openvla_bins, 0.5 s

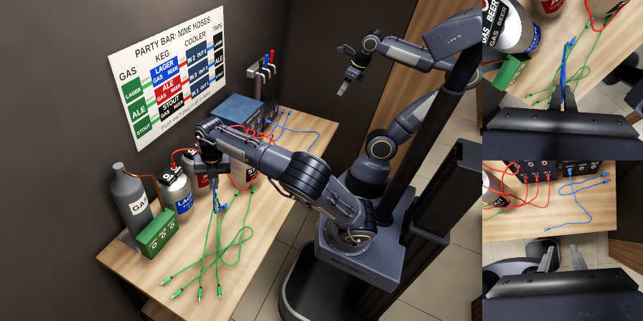R 422 -293 1196, -23 61 75, 51 -58 63, 31. L -91 82 958, -1 73 68, 100 -5 7, 5. Base. Camera 1759, 1 -73 -68

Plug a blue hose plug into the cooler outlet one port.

128 128 128 128 128 128 71 150 81 93 128 128 128 0 128 128 128
